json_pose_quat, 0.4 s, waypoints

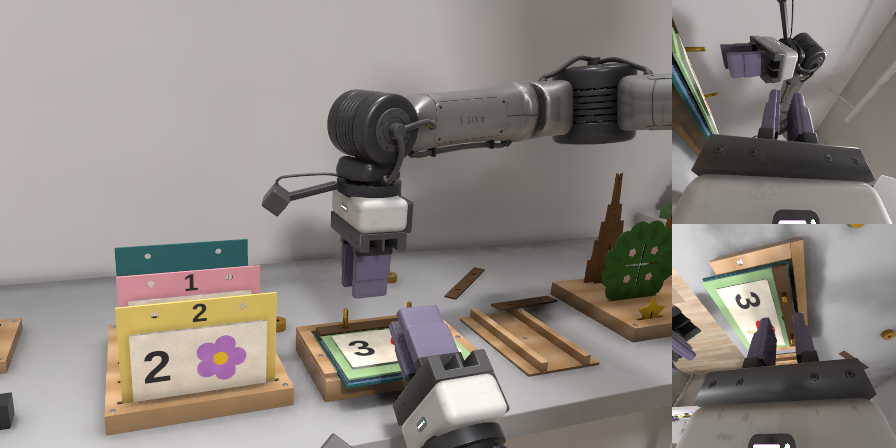R 525 -129 96, 0 0 -100, 80 -60 0, 24. L 417 -42 105, 66 -49 57, -46 34 82, 13. Base. Camera 212 406 343, 53 -80 -28, -83 -56 4
{"right": {"position": [0.525, -0.129, 0.096], "rotation": [0.001, -0.895, -0.446, 0.001], "gripper": 0.024}, "left": {"position": [0.417, -0.042, 0.105], "rotation": [0.791, 0.414, 0.208, 0.400], "gripper": 0.013}, "base": [0.000, 0.000, 0.000]}

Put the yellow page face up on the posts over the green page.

{"right": {"position": [0.545, -0.034, 0.152], "rotation": [0.001, -0.893, -0.451, 0.001]}, "left": {"position": [0.417, -0.041, 0.105], "rotation": [0.790, 0.414, 0.207, 0.400]}}
